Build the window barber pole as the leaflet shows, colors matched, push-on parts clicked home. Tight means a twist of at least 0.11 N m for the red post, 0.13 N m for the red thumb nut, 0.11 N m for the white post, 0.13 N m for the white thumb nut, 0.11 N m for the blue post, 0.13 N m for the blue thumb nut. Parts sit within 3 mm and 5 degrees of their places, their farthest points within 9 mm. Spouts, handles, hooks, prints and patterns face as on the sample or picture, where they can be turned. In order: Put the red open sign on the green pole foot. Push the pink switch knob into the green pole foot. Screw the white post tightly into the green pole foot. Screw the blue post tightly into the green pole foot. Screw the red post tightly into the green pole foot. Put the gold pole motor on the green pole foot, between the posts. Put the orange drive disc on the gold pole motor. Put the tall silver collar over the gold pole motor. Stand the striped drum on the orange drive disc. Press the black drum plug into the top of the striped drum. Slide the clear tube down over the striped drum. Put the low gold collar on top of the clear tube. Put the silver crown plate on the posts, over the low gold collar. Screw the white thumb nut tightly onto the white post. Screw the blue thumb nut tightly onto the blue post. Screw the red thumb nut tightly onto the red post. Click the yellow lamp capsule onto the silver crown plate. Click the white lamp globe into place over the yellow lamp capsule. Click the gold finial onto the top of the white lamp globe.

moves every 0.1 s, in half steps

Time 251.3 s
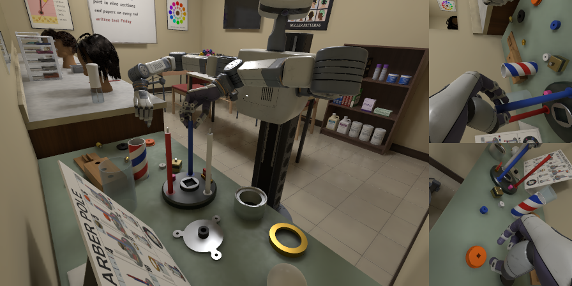C526 R429590481493600497546500411015t515525624i516568625m506543574r490540566l478539559e450533576 L485563415476571434594500466012t515469624i525442626m506441626r490459566l478461560e567513372

Lt500499500i499502500m500501500
Lt502477491i497513495m499510494r500500498l501500498
Lt505461480i496522490m499519488r500500497
Lt506459478i496523489m499520488l501500497
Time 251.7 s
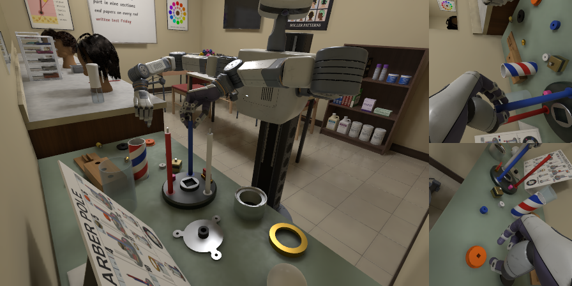C526 R429590481493600497546500411015t515525624i516568625m506543574r490540566l478539559e450533576 L485563415476571434594499466008t514466623i522443625m504443625r490459564l479461558e567514372

Lt506460477i496524488m500520488r500500497
Lt508457475i497526487m501522487r500500497l501500497
Lt508455472i497527486m500523486r500500497
Lt507455471m499524485r500500497l500499498
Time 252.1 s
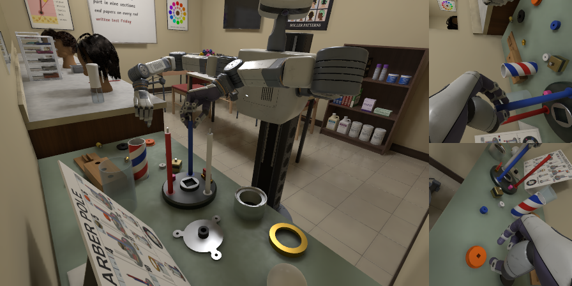C526 R429590481493600497546500411015t515525624i516568625m506543574r490540566l478539559e450533576 L485563415476571434594500466007t515465623i524443625m505443625r490460561l479461555e568514372

Lt508451466i493529484m499526483r500500497l500500498
L500500500500502500500t509449462i493530482m498528481l500500498
L502500500500512500500t509449463r500499497l500499498e518496495
L502500500500522500500i493530483
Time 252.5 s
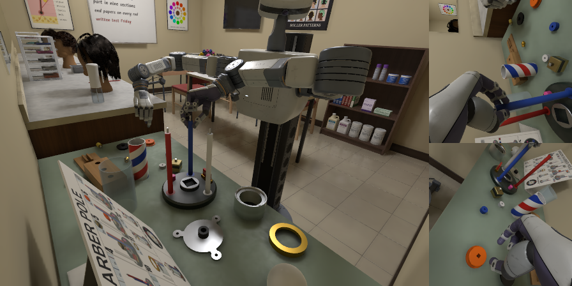C526 R429590481493600497546500411015t515525624i516568625m506543574r490540566l478539559e450533576 L485563415473571435592500461007t516465623i525444625m506443625r490459558l479460552e569513372

L504500498500528500500
L504500498500528500500
L504500498498528500500t507450463r499499499l500499499
L502500500498528500500
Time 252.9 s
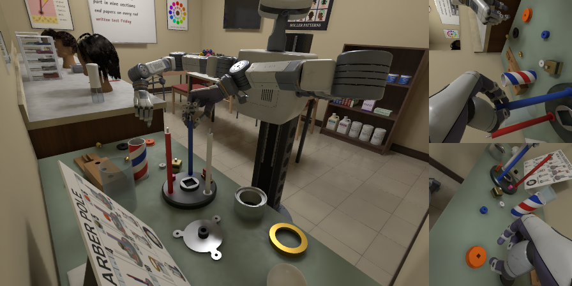C526 R429590481493600497546500411015t515525624i516568625m506543574r490540566l478539559e450533576 L485563415461571441583500444007t517464623i524442626m506443625r490458557l478459551e577514369

L502500498500530500500t506451464i493532482m498528480r500499499l500499499
L502500498500528502500
L502500500500522502500
L500500500500516500500
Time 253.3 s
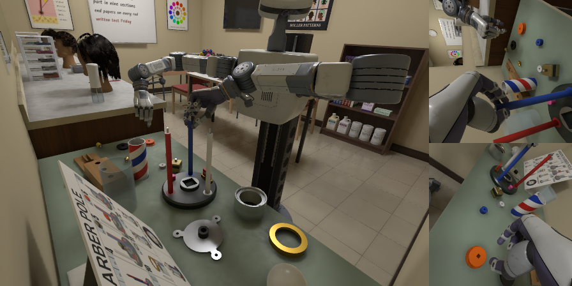C526 R429590481493600497546500411015t515525624i516568625m506543574r490540566l478539559e450533576 L485563414451571449572500431006t517463622i524442626m506443626r490458556l478458551e585515367

L500500500500512500500e512492500
L500500502500510500500
L500502502500510500500t504452466i493533481r499499500
L500502502500512500500
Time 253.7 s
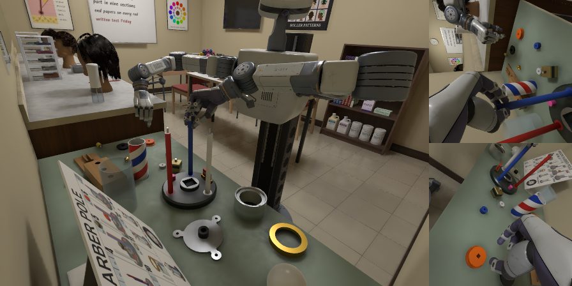C526 R429590481493600497546500411015t515525624i516568625m506543574r490540566l478539559e450533576 L485563414448571453567500426006t518463622i524442626m506443626r490457556l478458551e587514366

L500502500500518500500
L500502500500524500500
L500502500500528500500
L500502500498530500500m498529479
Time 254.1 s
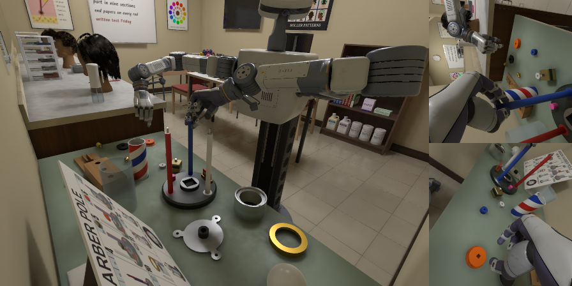C526 R429590481493600497546500411015t515525624i516568625m506543574r490540566l478539559e450533576 L486563414441571462555500416006t518463622i524442626m505443626r489457556l478458551e591512366

L500502500498530500500
L500502500500528500500t503453467m498529478
L500502500500518500500e506474508
hold
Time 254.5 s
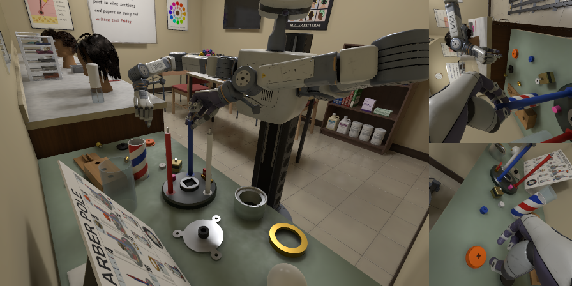C526 R429590481493600497546500411015t515525624i516568625m506543574r490540566l478539559e450533576 L486563414436571471542500409006t519463622i524442626m506443626r489457556l478458551e594505368

hold
hold
L500500500500500500500t501454468
hold
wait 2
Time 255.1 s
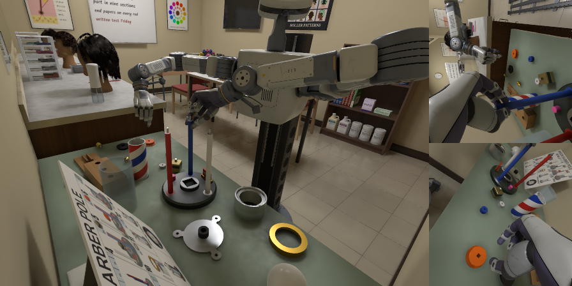C526 R429590481493600497546500411015t515525624i516568625m506543574r490540566l478539559e450533577 L486563414436571471542500409006t518463622i524442626m506443626r489457556l478458551e594505368

Lt501459476i493529485m498526482
Lt498481492i497513495m500512493
Lt500501500i500499500m500499500
Lt499503500i499497500m499497500
Lt499504500i500496500m499496500
Lt498511501i500490499m500489499r500502503l500501503
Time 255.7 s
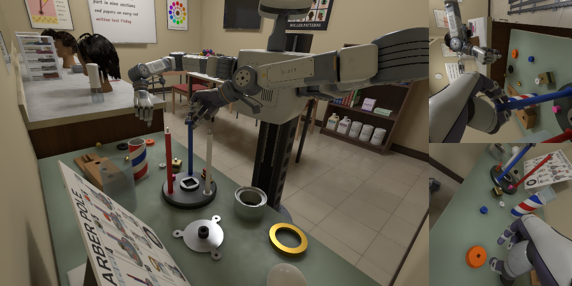C526 R429590481493600497546500411015t515525624i516568625m506543574r490540566l478539559e450533576 L486563414436571471542500409013t519466622i524438626m505439627r489457556l478458551e594505368

Lt497512501i499492499r501503504
Lt497507501i499495499m501494499r500502507l501502506
Lt498501501i499500500m500500499r500501505l500501504
Li500501500r500500504l500500503
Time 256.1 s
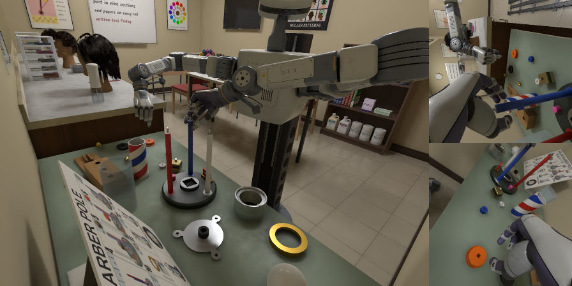C526 R429590481493600497546500411015t515525624i516568625m506543574r490540566l478539559e450533576 L486563414436571471542500409031t516476624i523431625m506430625r490460563l478460556e594505368

Lm500501500l500500502
Lr500500502
Lr500500502
Ll501500501
L500494500
L498482502500502500500
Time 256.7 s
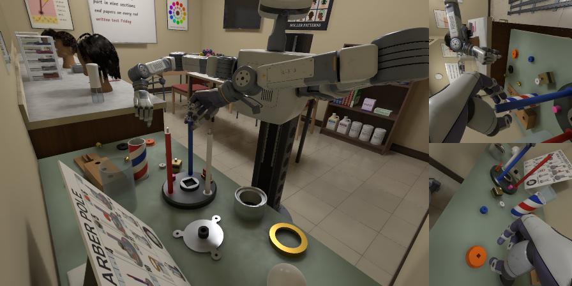C526 R429590481493600497546500411015t515525624i516568625m506543574r490540566l478539559e450533576 L486563414436571471542500409028t515475624i524432625m506431625r490460566l479460559e594505368

L498464502
L500450502l500501501
L500448500
L500456500
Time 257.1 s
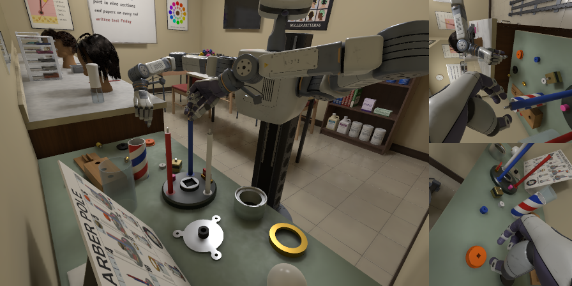C526 R429590481493600497546500411015t515525624i516568625m506543574r490540566l478539559e450533576 L485554414436571471541500409028t515475624i524432625m506431625r490460566l479461560e596502369

L500472500
L500488500
hold
hold
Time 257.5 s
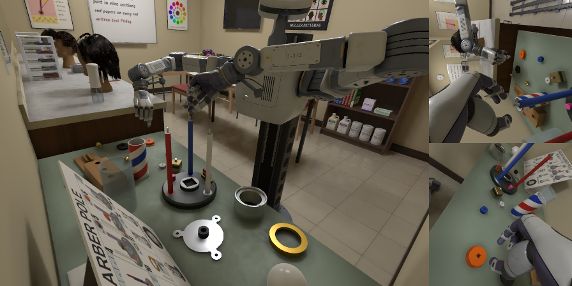C526 R429590481493600497546500411015t515525624i516568625m506543574r490540566l478539559e450533576 L485550414436571471541500409028t515475624i524432625m506431625r490460566l479461560e597501369

L488494512504494498500t500504500i500496500m500496500e486478510
L475486523508488496500t500510500i500490500m500490500e465460521
L461476539512480494500
L453476547516474492500
